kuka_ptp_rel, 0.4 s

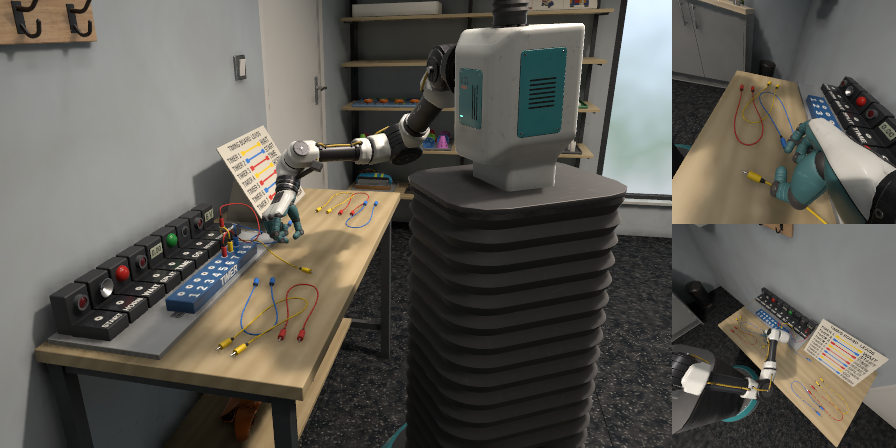R joints -1 49 101 87 -69 -30, 387 -322 800, -19 32 -93, 78 62 6, 11, tips 18 29 107, 17 66 108, 6 44 74, -10 40 66, -22 39 59. Torso joints 336. Base. Camera 614 937 1307, -25 -91 -34, -96 27 -3

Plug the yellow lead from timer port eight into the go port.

PTP_REL {A1 0.10, A2 -2.20, A3 -3.34, A4 -1.11, A5 -1.90, A6 0.14}
GRIP(11.6)
